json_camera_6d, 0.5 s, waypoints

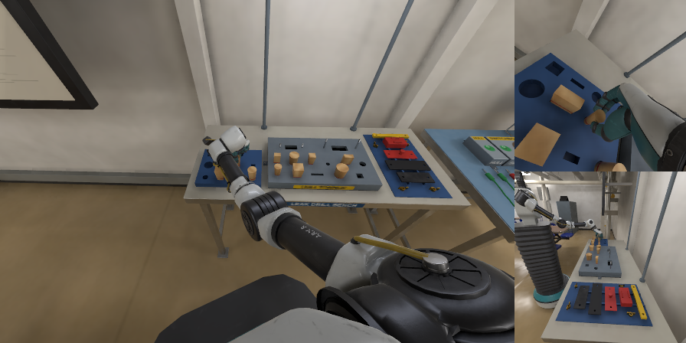R -89 -62 878, 1 66 76, 3 -76 65, 17, tips 16 29 124, 24 62 126, 6 60 126, -10 40 63, -21 40 56. Base. Head -23 49. Camera 672, 0 -66 -75
{"arm": {"position": [-0.089, -0.062, 0.878], "rotation": [-0.999, -0.019, 0.026, 0.031, -0.755, 0.655], "gripper": 0.017, "thumb": [0.016, 0.029, 0.124], "index": [0.024, 0.062, 0.126], "middle": [0.006, 0.060, 0.126], "ring": [-0.010, 0.040, 0.063], "little": [-0.021, 0.040, 0.056]}, "base": [0.000, 0.000, 0.000], "head": [-0.398, 0.850]}

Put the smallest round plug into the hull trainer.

{"arm": {"position": [-0.089, -0.082, 0.856], "rotation": [-1.000, -0.021, 0.024, 0.031, -0.752, 0.658], "gripper": 0.002, "thumb": [0.016, 0.041, 0.121], "index": [0.023, 0.055, 0.124], "middle": [0.006, 0.053, 0.123], "ring": [-0.010, 0.040, 0.058], "little": [-0.021, 0.040, 0.053]}, "base": [0.000, 0.000, 0.000], "head": [-0.395, 0.851]}
